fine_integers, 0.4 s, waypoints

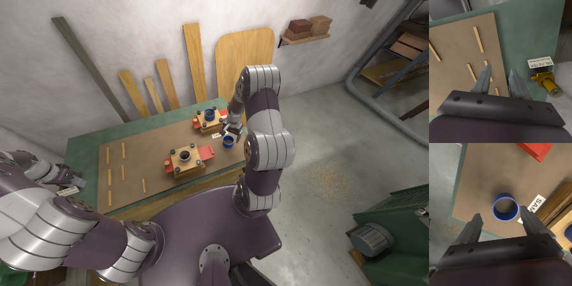R 409 -287 948, 0 1 -100, 78 62 0, 83. L 407 466 994, 0 -1 -100, 37 93 0, 40. Base. Camera 7 -25 1622, 50 -20 -84, -37 -93 0
40878,-28739,94780,-13632,-28232,-78,8279,40650,46571,99418,5836,30810,-77,3972,0,0,0

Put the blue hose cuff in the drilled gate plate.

42248,-28552,89363,-13271,-28482,23,8278,40637,46568,99422,5836,30809,-89,3972,-21,2,0
